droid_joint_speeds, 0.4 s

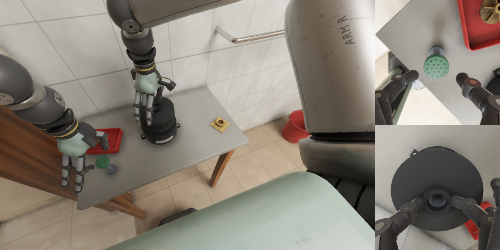R joints 126 11 -119 94 -67 34 33, 531 -39 170, -1 0 -100, -74 67 1, 34, tips 0 -27 144, 23 79 145, 0 25 146, -23 79 145. L joints 127 40 -119 129 -69 19 -42, 416 181 119, -1 0 -100, 79 -61 0, 53, tips 0 36 145, 23 -101 130, 0 -35 146, -23 -102 130. Torso joints 638. Base. Camera 125 -24 557, 57 -20 -79, -33 -94 0

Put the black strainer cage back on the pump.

[0.00, 0.00, 0.01, 0.01, 0.00, 0.00, 0.01, 0.85, 0.000, 0.000, 0.000, 0.000, 0.000, 0.000, 0.000, 0.000, 0.000, 0.000, 0.000, 0.000, 0.00, 0.00, 0.00, 0.00, 0.00, 0.00, 0.00, 0.57, 0.000, 0.000, 0.000, 0.000, 0.000, 0.000, 0.000, 0.000, 0.000, 0.000, 0.000, 0.000, 0.000, 0.000, 0.000, 0.000]
